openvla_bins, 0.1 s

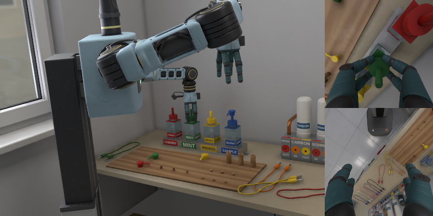R 214 -103 1298, 8 97 23, -8 -23 97, 112, tips 19 -66 131, 19 66 131, -19 66 131, -19 -66 131. L 142 48 1994, 7 97 23, 0 -23 97, 15, tips 21 14 129, 19 -17 130, -19 -19 130, -19 22 131. Base. Camera 1482, -8 -97 -24

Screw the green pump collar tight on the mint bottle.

128 128 128 128 128 128 255 128 128 128 128 128 128 128 128 128 128 128 128 128 128 128 128 128 128 0 128 128 128 128 128 128 128 128 128 128 128 128 128 128 128
